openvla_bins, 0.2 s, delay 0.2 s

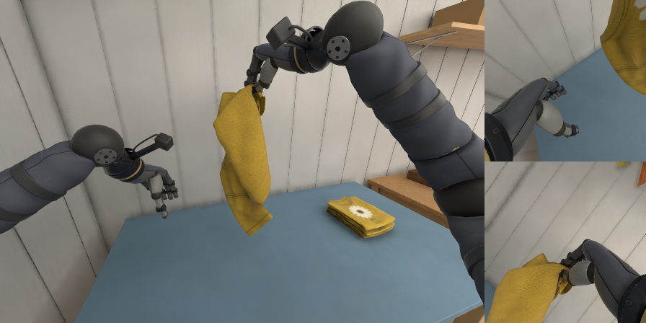R 22 -170 431, -38 46 80, -39 -87 32, 0, tips 16 39 125, 22 54 127, 3 53 128, -13 47 122, -28 49 109. L -194 110 480, 26 90 35, 11 33 -94, 74, tips 15 -4 125, 21 -92 126, 4 -94 125, -12 -93 122, -27 -94 107. Base. Head -8 20. Camera 547, -1 -94 -34

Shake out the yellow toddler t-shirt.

125 127 124 128 128 127 0 128 128 128 128 128 128 128 128 128 128 128 128 128 128 128 126 127 124 128 127 132 51 129 111 124 127 138 127 128 134 128 128 128 128 128 128 128 128 128 128 128 128
